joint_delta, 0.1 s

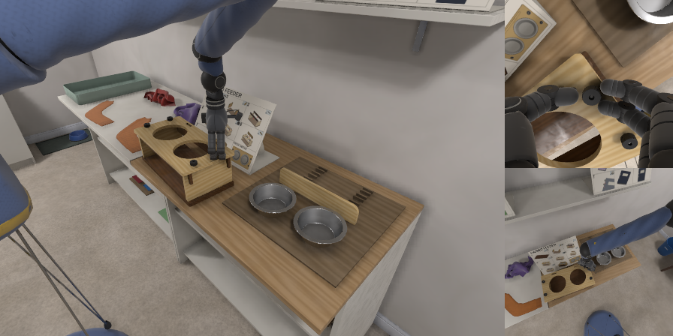R joints 110 33 -129 111 -59 5 -51, 710 -192 155, 1 0 -100, -82 -57 0, 26, tips 0 -25 159, 15 24 160, -15 23 160. Torso joints 785. Base. Camera 55 -794 685, 68 48 -56, 57 -82 0

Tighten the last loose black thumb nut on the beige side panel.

R518490472504527508253500t500500500i500500500m500501500 B500500500
